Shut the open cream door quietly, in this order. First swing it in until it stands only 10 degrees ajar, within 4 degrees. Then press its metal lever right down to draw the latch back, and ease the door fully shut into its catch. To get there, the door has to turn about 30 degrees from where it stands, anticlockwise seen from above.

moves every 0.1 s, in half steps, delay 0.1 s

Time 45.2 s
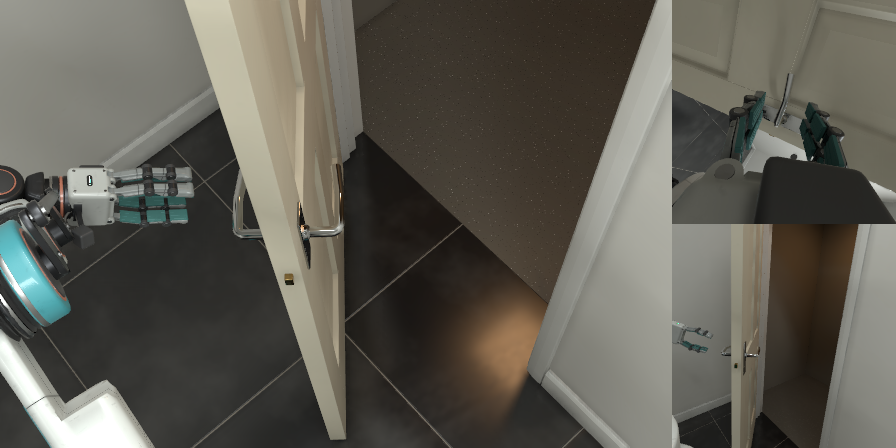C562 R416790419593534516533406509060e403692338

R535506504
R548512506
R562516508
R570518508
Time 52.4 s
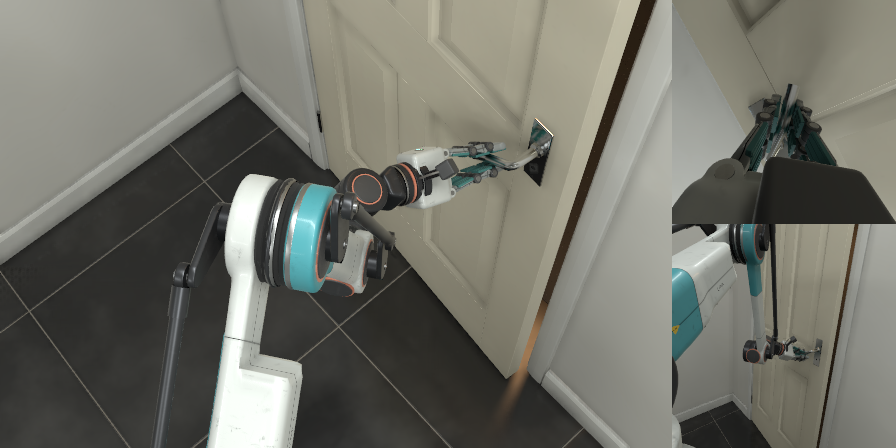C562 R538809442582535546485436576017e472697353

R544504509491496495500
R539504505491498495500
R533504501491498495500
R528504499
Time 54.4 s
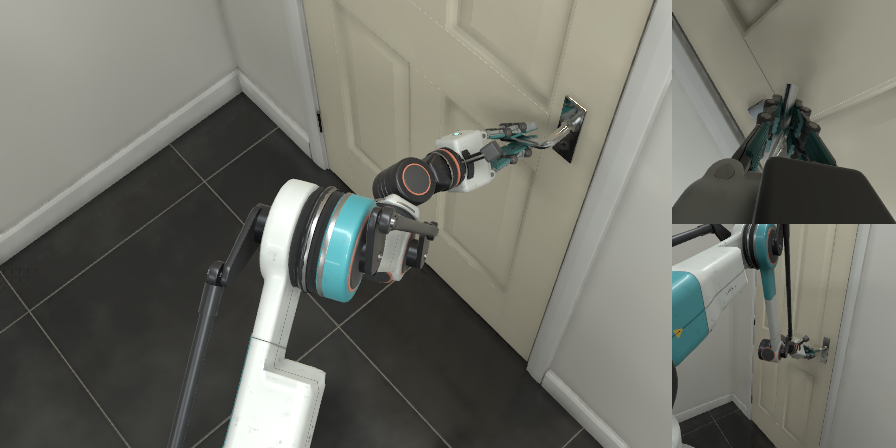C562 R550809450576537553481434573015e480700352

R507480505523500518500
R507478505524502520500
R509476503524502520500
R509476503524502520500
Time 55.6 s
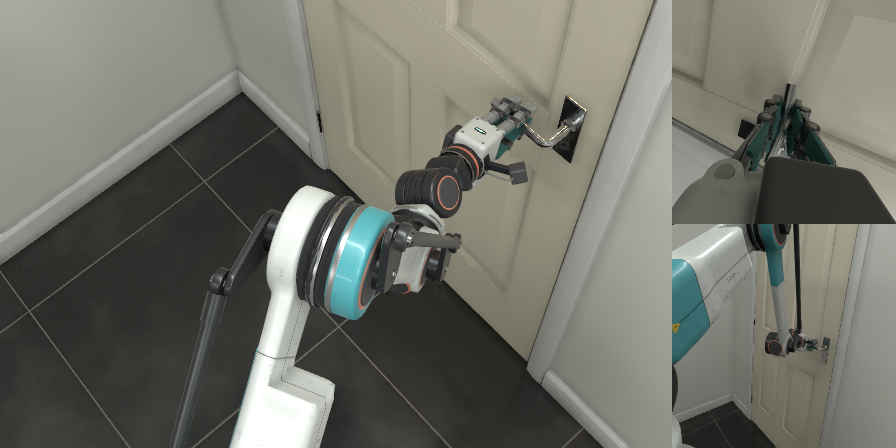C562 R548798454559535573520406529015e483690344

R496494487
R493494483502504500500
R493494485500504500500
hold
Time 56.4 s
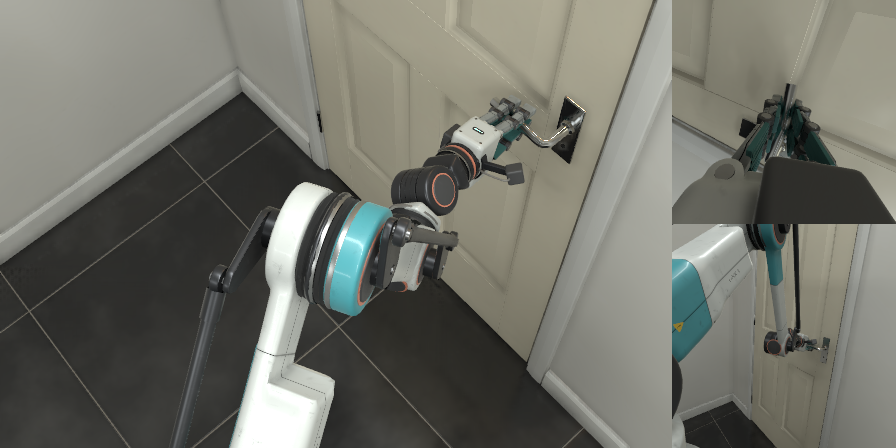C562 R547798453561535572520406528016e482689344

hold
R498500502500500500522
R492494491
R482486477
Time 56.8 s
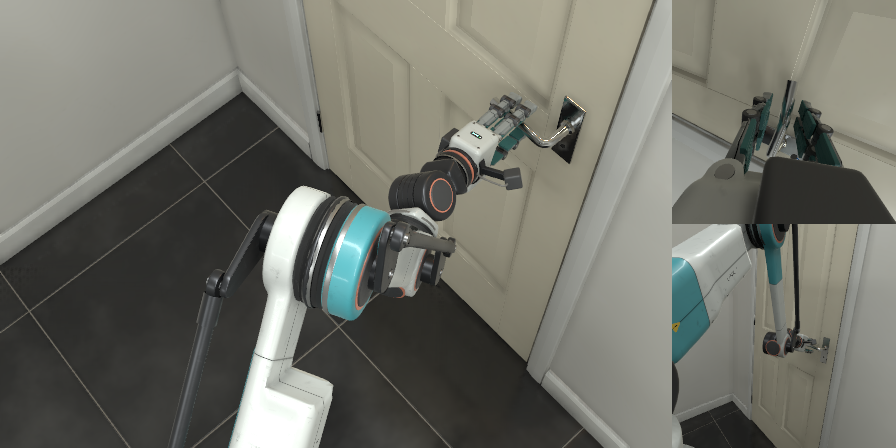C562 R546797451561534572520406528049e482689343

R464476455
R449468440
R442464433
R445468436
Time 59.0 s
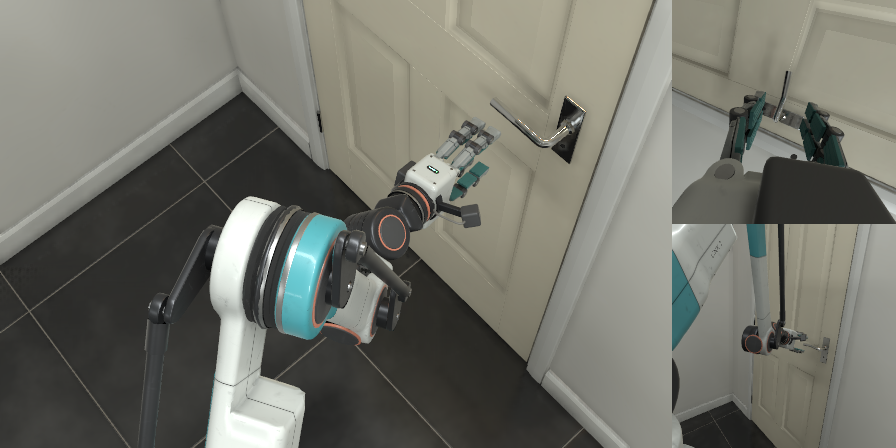C562 R529788432561534572520406528060e473675334

done
